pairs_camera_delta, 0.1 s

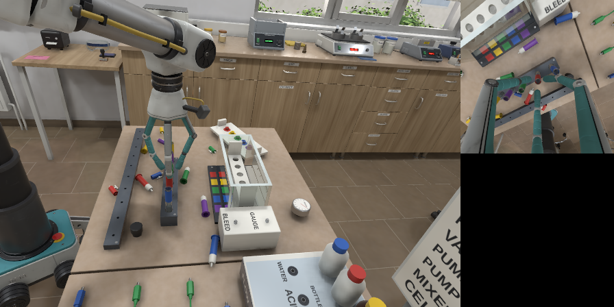R -146 35 649, -10 83 55, -78 28 -56, 30, tips 0 -21 199, 19 11 200, -18 11 199. Base. Camera 526, 10 -83 -55

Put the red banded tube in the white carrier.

position x=-2 y=+16 z=+10 grip=+1 thumb thumb_x=+0 thumb_y=+0 thumb_z=+0 index index_x=+0 index_y=+0 index_z=+0 middle middle_x=+0 middle_y=+0 middle_z=+0 | base forward=+0 left=+0 turn_left=+0.0
